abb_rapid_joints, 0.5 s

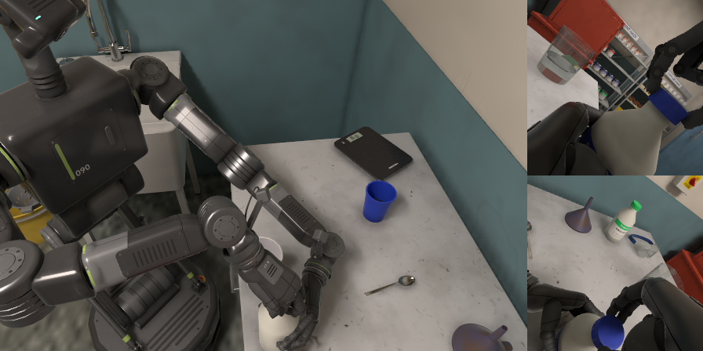R joints 99 12 -92 74 -114 71 -121, 605 11 197, 0 0 -100, 99 13 0, 33, tips 16 23 124, 24 71 126, 6 71 125, -10 40 61, -21 40 55. L joints 59 7 -37 24 126 -72 -20, 600 2 97, -44 -89 -11, -89 45 -7, 75, tips 16 -4 124, 21 -101 126, 4 -87 126, -12 -89 122, -28 -92 108. Torso joints 313. Camera 782 -261 880, -43 54 -72, 79 62 0
T_ROB_R: MoveAbsJ [98.7,12.4,-91.8,74.1,-114.3,70.9,-121.0], vmax, fine, tool0;
T_ROB_R: g_MoveTo 33.4;
T_ROB_R: Set_thumb [15.7,22.6,124.1];
T_ROB_R: Set_index [24.0,71.3,125.6];
T_ROB_R: Set_middle [6.5,70.6,125.1];
T_ROB_R: Set_ring [-9.5,40.1,61.2];
T_ROB_R: Set_little [-20.9,39.6,55.4];
T_ROB_L: MoveAbsJ [59.4,6.9,-36.7,23.8,126.3,-71.7,-20.2], vmax, fine, tool0;
T_ROB_L: g_MoveTo 74.7;
T_ROB_L: Set_thumb [15.6,-4.2,123.8];
T_ROB_L: Set_index [21.2,-100.7,125.8];
T_ROB_L: Set_middle [4.1,-87.1,125.9];
T_ROB_L: Set_ring [-12.4,-88.7,121.8];
T_ROB_L: Set_little [-27.7,-91.8,108.3];
Set_torso [313.2];

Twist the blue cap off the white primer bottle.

T_ROB_R: MoveAbsJ [95.5,16.6,-85.8,70.3,-98.8,60.7,-162.2], vmax, fine, tool0;
T_ROB_R: g_MoveTo 18.8;
T_ROB_R: Set_thumb [16.0,43.7,119.1];
T_ROB_R: Set_index [22.6,58.2,122.6];
T_ROB_R: Set_middle [6.2,58.9,121.3];
T_ROB_R: Set_ring [-9.5,40.5,58.0];
T_ROB_R: Set_little [-21.1,40.6,52.5];
T_ROB_L: MoveAbsJ [59.6,6.8,-37.0,23.7,126.1,-71.6,-20.0], vmax, fine, tool0;
T_ROB_L: g_MoveTo 59.1;
T_ROB_L: Set_thumb [15.0,-38.8,119.9];
T_ROB_L: Set_index [21.0,-91.4,127.9];
T_ROB_L: Set_middle [4.0,-72.6,123.3];
T_ROB_L: Set_ring [-12.3,-84.0,121.4];
T_ROB_L: Set_little [-27.2,-89.6,109.3];
